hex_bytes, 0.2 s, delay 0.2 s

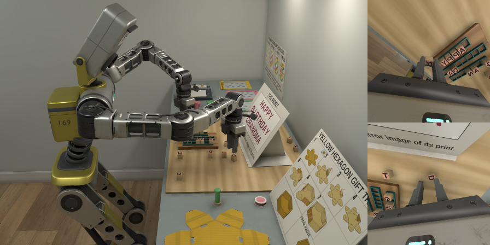R 179 722 1272, 0 100 0, 41 0 -91, 28. L -16 707 1524, 0 100 0, 55 0 -84, 19. Base. Camera 790, -1 43 90, 100 3 0

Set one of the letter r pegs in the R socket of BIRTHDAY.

80380480B8057FC7F3BE386B8887FA802800CDCDF6800800800
